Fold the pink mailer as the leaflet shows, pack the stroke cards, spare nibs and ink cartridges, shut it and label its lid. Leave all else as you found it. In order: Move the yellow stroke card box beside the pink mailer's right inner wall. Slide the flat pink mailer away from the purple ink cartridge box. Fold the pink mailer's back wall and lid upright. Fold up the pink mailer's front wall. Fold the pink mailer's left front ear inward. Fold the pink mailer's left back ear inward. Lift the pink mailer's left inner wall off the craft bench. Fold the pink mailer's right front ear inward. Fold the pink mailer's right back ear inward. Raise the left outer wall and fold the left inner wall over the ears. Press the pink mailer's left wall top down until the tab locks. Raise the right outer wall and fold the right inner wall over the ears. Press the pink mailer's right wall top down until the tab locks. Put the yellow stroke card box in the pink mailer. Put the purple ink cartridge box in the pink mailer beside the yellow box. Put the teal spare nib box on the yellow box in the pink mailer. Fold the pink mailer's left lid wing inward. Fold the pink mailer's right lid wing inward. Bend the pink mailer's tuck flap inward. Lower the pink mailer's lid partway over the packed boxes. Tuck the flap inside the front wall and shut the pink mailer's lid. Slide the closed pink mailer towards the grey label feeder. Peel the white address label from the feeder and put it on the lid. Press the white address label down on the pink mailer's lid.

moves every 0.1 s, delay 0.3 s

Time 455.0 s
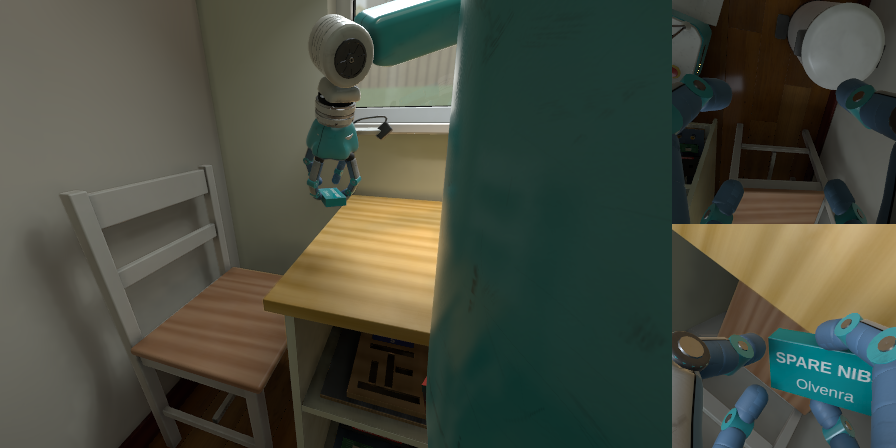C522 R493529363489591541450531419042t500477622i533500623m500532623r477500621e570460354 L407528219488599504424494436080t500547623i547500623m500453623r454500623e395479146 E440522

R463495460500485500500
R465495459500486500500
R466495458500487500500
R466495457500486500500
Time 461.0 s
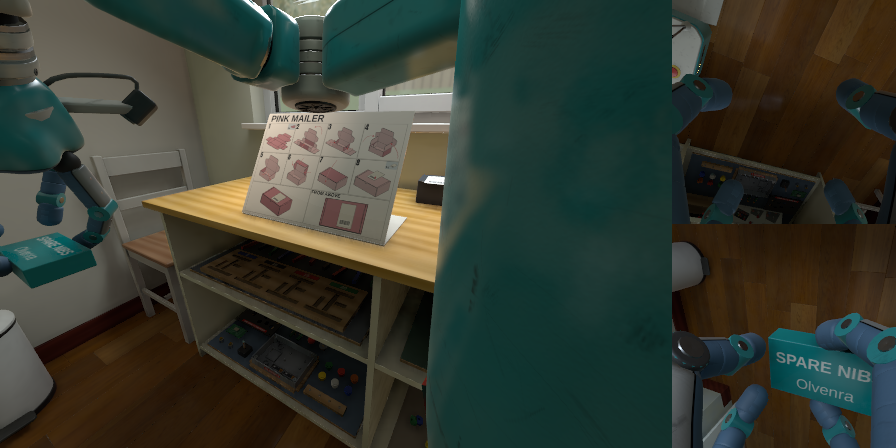C522 R437523296463591521521530407042t500477622i533500623m500532623r477500621e491487348 L407529218488599504424494436080t500547623i547500623m500453623r454500623e392479149 E440522

B439498522
B441498521
B444499520
B447499520
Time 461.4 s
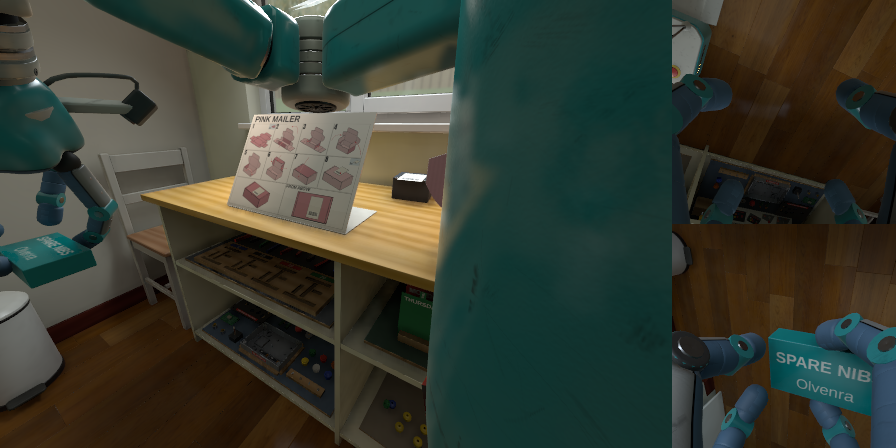C522 R437523296463591521521530407042t500477622i533500623m500532623r477500621e494487346 L407529218488599504424494436080t500547623i547500623m500453623r454500623e396479146 E440522

B450499520
B453499519
B456499519
R501499500 B460499518
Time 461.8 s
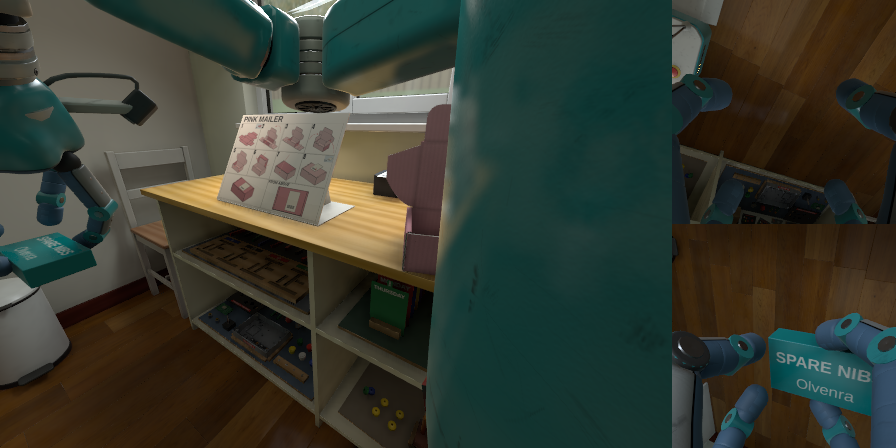C522 R437523296463591521521530407042t500477622i533500623m500532623r477500621e492487347 L407529218488599504424494436080t500547623i547500623m500453623r454500623e393479148 E440522

B464499517
B467499516
B471499515
R501498500 B475500514
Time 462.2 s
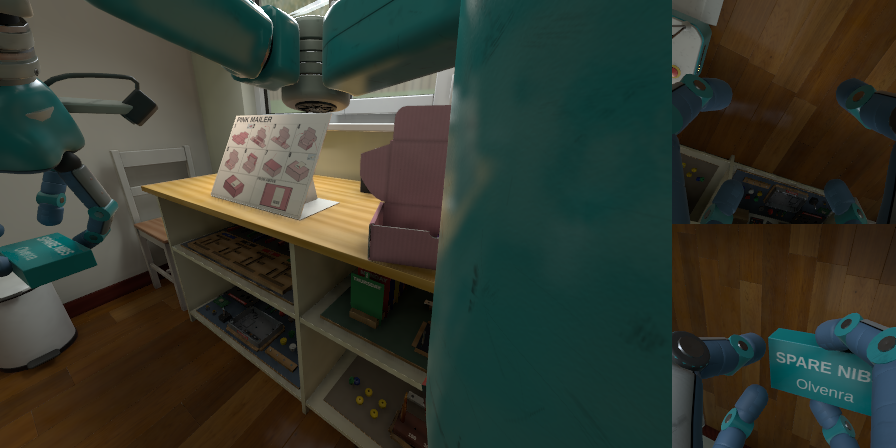C522 R437523296463591521522530407042t500477622i533500623m500532623r477500621e494487346 L407529218488599504424494436080t500547623i547500623m500453623r454500623e395479146 E440522

B479500513
B483500513
B487500511
B491500508
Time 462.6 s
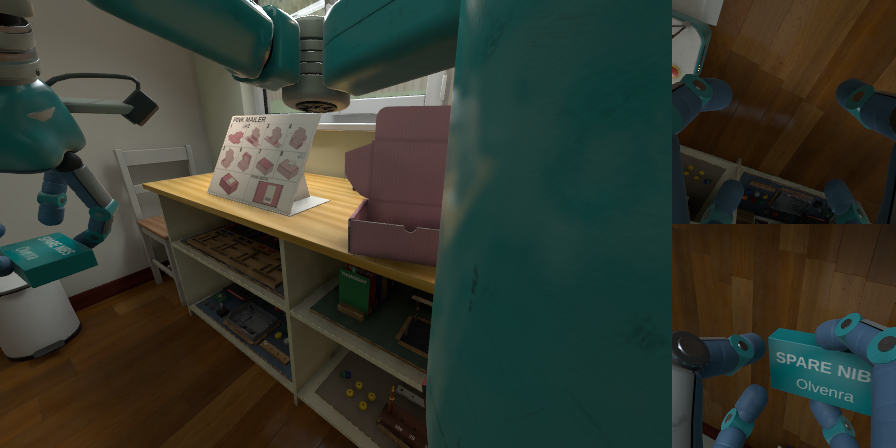C522 R437523296463591521521530407042t500477622i533500623m500532623r477500621e494487346 L407529218488599504424494436080t500547623i547500623m500453623r454500623e395479146 E440522

B495501506
hold
hold
hold
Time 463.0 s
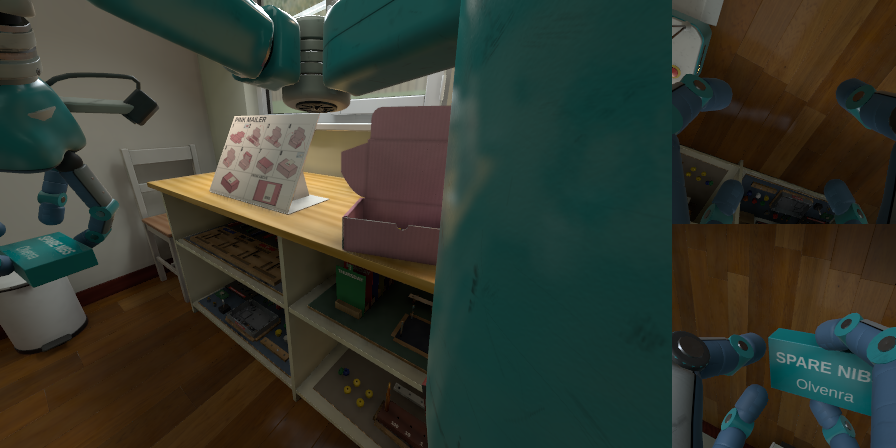C522 R437523296463591521521530407042t500477622i533500623m500532623r477500621e494487346 L407529218488599504424494436080t500547623i547500623m500453623r454500623e395479146 E440522

hold
B500500500
hold
hold
